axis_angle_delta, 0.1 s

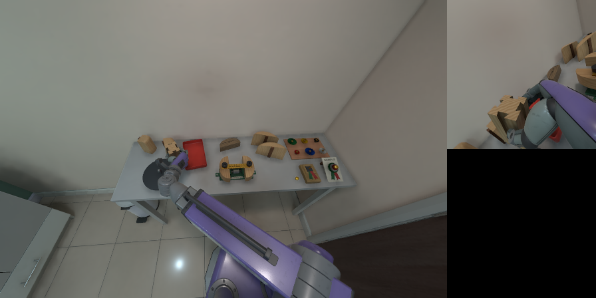R 377 586 172, 46 80 -39, 85 -53 -7, 51, tips 15 13 123, 21 79 123, 4 79 123, -13 73 119, -28 74 108. Base. Camera 26 198 789, 58 20 -79, 33 -94 0

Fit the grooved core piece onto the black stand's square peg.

position: 0.3 2.2 0.7; rotation: 0.06 -0.34 0.94 10.1; gripper: 3.6; thumb: 0.1 2.2 -0.5; index: -0.1 -1.4 -0.2; middle: 0.0 -1.1 -0.2; ring: 0.0 -0.1 0.0; little: 0.0 0.0 0.0
base: 0.0 0.0 0.0
